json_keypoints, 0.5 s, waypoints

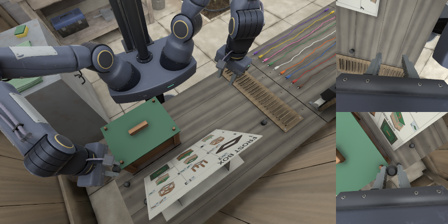R 488 -267 240, 9 22 -97, 94 -35 1, 23. L 340 236 262, 0 -1 -100, -94 -35 1, 44. Base. Camera 646 -93 777, -46 11 -88, 39 92 -9
{"right": {"points": [476.7, -293.9, 356.7, 467.6, -259.6, 240.1, 507.7, -274.4, 240.4]}, "left": {"points": [340.8, 237.1, 381.8, 310.1, 225.3, 262.0, 370.4, 247.6, 261.6]}, "base": [0.0, 0.0, 0.000]}

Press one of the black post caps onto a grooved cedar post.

{"right": {"points": [446.6, -282.2, 353.3, 447.8, -251.6, 236.8, 466.6, -258.6, 236.9]}, "left": {"points": [340.7, 237.1, 381.7, 310.1, 225.3, 261.9, 370.5, 247.6, 261.5]}, "base": [-0.2, -0.1, 0.000]}
